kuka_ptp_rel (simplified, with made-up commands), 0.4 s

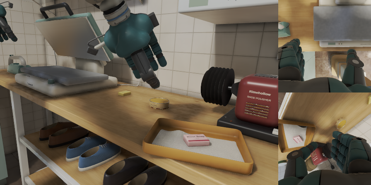R joints -8 67 102 -127 49 152, 517 -566 1038, 64 -7 -77, 59 68 43, 50, tips 0 -39 180, 43 37 184, 14 37 184, -14 37 184, -43 37 184. L joints 2 76 129 65 -81 129, 441 406 1135, 41 0 -91, 0 -100 0, 156, tips 0 97 180, 43 -93 183, 14 -93 183, -14 -93 183, -43 -93 183. Torso joints 667. Camera 68 -901 1115, 74 63 -24, 65 -76 3

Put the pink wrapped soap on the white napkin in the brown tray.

R: PTP_REL {A1 0.07, A2 -1.03, A3 -4.03, A4 -2.62, A5 -1.18, A6 3.69}
R: GRIP(34.9)
R: SET_thumb({thumb_x 0.0, thumb_y 6.1, thumb_z -0.1})
R: SET_index({index_x 0.0, index_y -7.1, index_z 0.0})
R: SET_middle({middle_x 0.0, middle_y -7.1, middle_z 0.0})
R: SET_ring({ring_x 0.0, ring_y -7.1, ring_z 0.0})
R: SET_little({little_x 0.0, little_y -7.1, little_z 0.0})
L: PTP_REL {A1 0.03, A2 -0.05, A3 -0.01, A4 -0.02, A5 -0.06, A6 -0.02}
